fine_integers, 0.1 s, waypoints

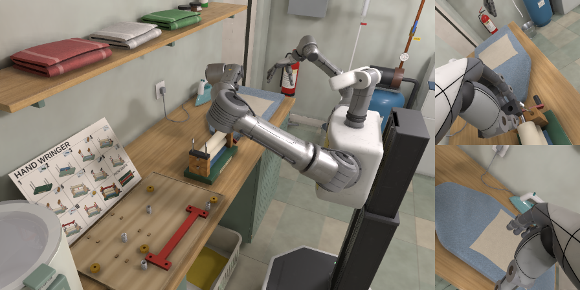R 412 -535 1105, 0 0 -100, 100 0 0, 104, tips 9 -10 133, 25 112 135, 7 113 135, -11 113 131. L 564 -122 1095, -1 1 -100, 2 100 1, 20, tips 15 -32 134, 26 -68 135, 7 -68 135, -11 -46 60. Base. Camera 164 1111 1747, 28 -79 -54, -93 -35 3
41204,-53467,110543,-22201,-22195,21,10370,876,-995,13308,2490,11223,13493,654,11267,13535,-1139,11306,13135,56416,-12174,109522,-386,-31353,-130,2026,1547,-3176,13403,2620,-6801,13537,651,-6842,13490,-1067,-4640,6008,0,0,0

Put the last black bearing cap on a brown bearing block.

41196,-53469,110543,-22205,-22207,9,10370,877,-993,13308,2491,11221,13493,655,11266,13535,-1140,11305,13136,56065,-13824,108981,-881,-31387,60,528,1830,-5784,12433,2384,-5376,13060,591,-5625,12987,-1063,-4560,6071,0,-54,-2
